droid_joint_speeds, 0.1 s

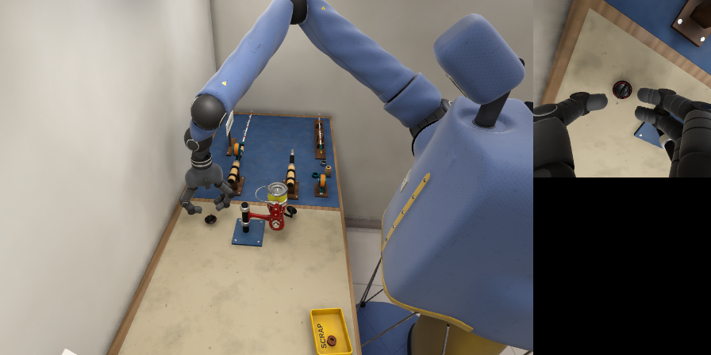R joints 124 12 -125 105 -56 25 -36, 719 34 57, 0 0 -100, -80 -60 0, 40, tips 0 -33 161, 15 30 159, -15 30 159. Torso joints 512. Camera 327 718 781, 22 -76 -61, -96 -28 0

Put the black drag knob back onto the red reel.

[0.00, 0.00, 0.00, 0.00, 0.00, 0.00, 0.00, 0.70, 0.000, 0.000, 0.000, 0.000, 0.000, 0.000, 0.000, 0.000, 0.000, 0.000]
